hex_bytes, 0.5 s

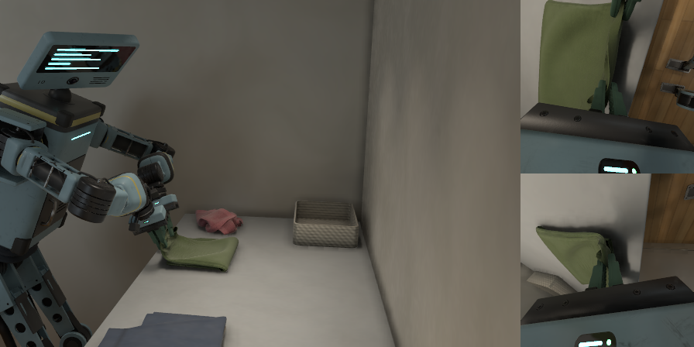R -290 611 1887, 38 88 28, -92 37 7, 6. L -286 613 2005, 33 89 -30, -93 37 7, 8. Base. Camera 682, 1 20 98, 100 -3 0

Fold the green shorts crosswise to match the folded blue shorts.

83D9798AA8F47F77ACF167CD97E8B48FD80484AF34800800800
